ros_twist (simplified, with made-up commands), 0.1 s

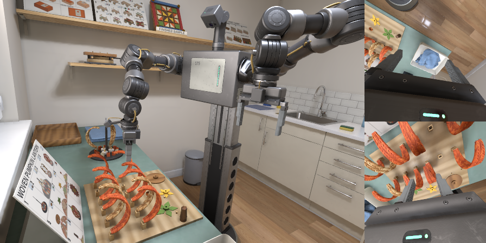R 580 -38 222, 3 -1 -100, -49 -87 0, 53. L 431 428 442, 0 0 -100, 0 100 0, 110. Base. Camera 1032 664 598, -72 -65 -25, -68 73 7

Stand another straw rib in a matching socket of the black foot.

right_twist: {linear: {x: 0.000, y: 0.004, z: -0.001}, angular: {x: 0.00, y: 0.00, z: 0.00}}
right_gripper: {position: 0.053}
left_twist: {linear: {x: 0.000, y: 0.000, z: 0.000}, angular: {x: 0.00, y: 0.00, z: 0.00}}
left_gripper: {position: 0.110}
cmd_vel: {linear: {x: 0.000, y: 0.000}, angular: {z: 0.50}}
